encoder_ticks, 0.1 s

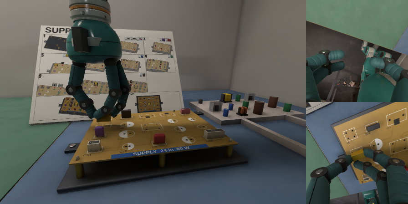R joints 122 38 -82 99 -82 83 14, 450 30 66, 0 0 -100, -29 -96 0, 9, tips 0 -16 145, 12 20 147, -12 0 143. L joints 85 131 -32 141 -49 88 -30, 272 326 202, 0 1 -100, 28 -96 -1, 43, tips 0 31 130, 12 -29 130, -12 -29 131. Torso joints 379. Base. Head -11 15. Camera 186 -18 150, 95 -19 -26, -19 -98 0
3434,2477,1116,3179,1112,2998,2211,9,0,-16,145,12,20,147,-12,0,143,3014,3534,1682,3650,1491,3046,1706,43,0,31,130,12,-29,130,-12,-29,131,379,0,0,2048,1920,2220

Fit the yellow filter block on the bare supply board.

3433,2475,1116,3177,1111,2997,2210,0,0,-9,143,12,8,143,-12,0,144,3015,3534,1681,3650,1491,3046,1706,43,0,31,130,12,-29,130,-12,-29,131,379,0,0,2048,1918,2221
